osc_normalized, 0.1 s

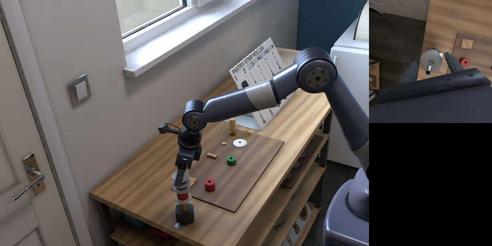R 584 281 195, 26 12 -96, 46 -89 1, 72. Base. Camera -26 1044 984, 51 -68 -53, -83 -55 -9

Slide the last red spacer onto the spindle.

[-0.017, -0.009, 0.012, 0.000, 0.000, 0.000, -0.31, 0.000, 0.000, 0.000]
